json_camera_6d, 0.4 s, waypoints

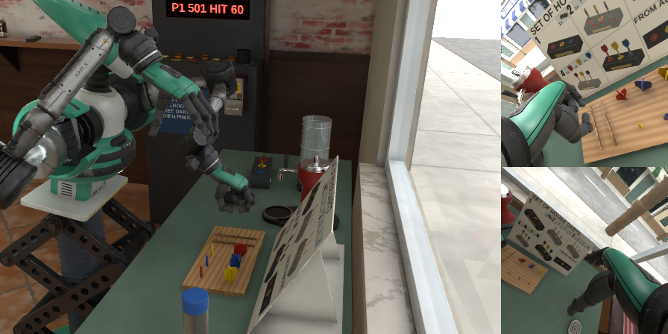R -130 -66 893, -2 93 36, 99 8 -14, 96, tips 15 -12 123, 21 106 124, 4 106 125, -13 107 122, -28 104 102. L -39 126 1254, 5 95 30, -99 2 11, 5, tips 18 -32 106, 18 -62 108, 6 -44 74, -10 -40 66, -22 -39 60. Base. Camera 669, 2 -93 -36
{"right": {"position": [-0.130, -0.066, 0.893], "rotation": [0.161, -0.355, 0.921, 0.987, 0.079, -0.142], "gripper": 0.096, "thumb": [0.015, -0.012, 0.123], "index": [0.021, 0.106, 0.124], "middle": [0.004, 0.106, 0.125], "ring": [-0.013, 0.107, 0.122], "little": [-0.028, 0.104, 0.102]}, "left": {"position": [-0.039, 0.126, 1.254], "rotation": [-0.100, 0.309, -0.946, -0.994, 0.021, 0.112], "gripper": 0.005, "thumb": [0.018, -0.032, 0.106], "index": [0.018, -0.062, 0.108], "middle": [0.006, -0.044, 0.074], "ring": [-0.010, -0.040, 0.066], "little": [-0.022, -0.039, 0.060]}, "base": [0.000, 0.000, 0.000]}

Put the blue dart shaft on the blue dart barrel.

{"right": {"position": [-0.131, -0.067, 0.893], "rotation": [0.161, -0.356, 0.921, 0.987, 0.079, -0.142], "gripper": 0.096, "thumb": [0.015, -0.012, 0.123], "index": [0.021, 0.106, 0.124], "middle": [0.004, 0.106, 0.125], "ring": [-0.013, 0.107, 0.122], "little": [-0.028, 0.104, 0.102]}, "left": {"position": [-0.103, 0.202, 1.159], "rotation": [-0.324, 0.417, -0.849, -0.946, -0.141, 0.292], "gripper": 0.005, "thumb": [0.017, -0.032, 0.106], "index": [0.018, -0.062, 0.108], "middle": [0.006, -0.044, 0.074], "ring": [-0.010, -0.040, 0.066], "little": [-0.021, -0.039, 0.060]}, "base": [0.000, 0.000, 0.000]}
